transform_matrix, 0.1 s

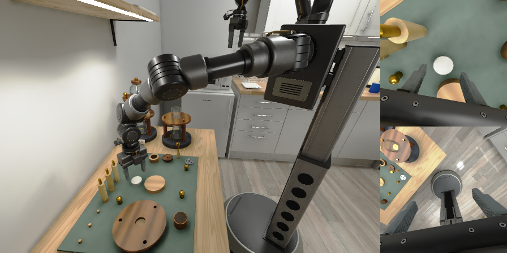R 385 -38 1327, 0 0 -100, 0 -100 0, 110. L 484 590 821, 0 0 -100, -11 -99 0, 66. Base. Camera -37 895 1361, 53 -71 -47, -79 -61 3
right matrix: 1.000 0.000 0.000 0.385 0.000 -1.000 0.000 -0.038 0.000 0.000 -1.000 1.327; gripper: 0.110
left matrix: 0.994 -0.114 -0.002 0.484 -0.114 -0.994 -0.002 0.590 -0.002 0.002 -1.000 0.821; gripper: 0.066
base: 0.000 0.000 0.000

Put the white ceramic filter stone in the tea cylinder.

right matrix: 1.000 0.001 0.000 0.385 0.001 -1.000 0.000 -0.038 0.000 0.000 -1.000 1.327
left matrix: 0.994 -0.113 -0.002 0.484 -0.113 -0.994 -0.001 0.589 -0.002 0.002 -1.000 0.814
